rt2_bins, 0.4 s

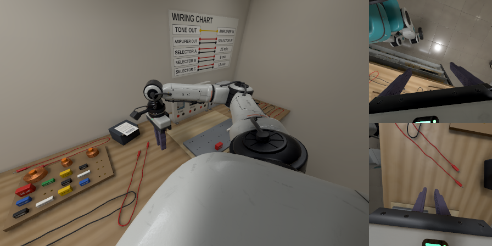R 383 -403 948, 0 0 -100, 89 -45 0, 26. L 270 330 1143, 0 0 -100, 0 100 0, 128. Base. Head -64 35. Camera 108 -79 1357, 36 -74 -57, -90 -44 0

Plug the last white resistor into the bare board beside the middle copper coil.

0 83 68 128 128 128 128 204 128 128 128 128 128 128 0 128 128 128 128 128
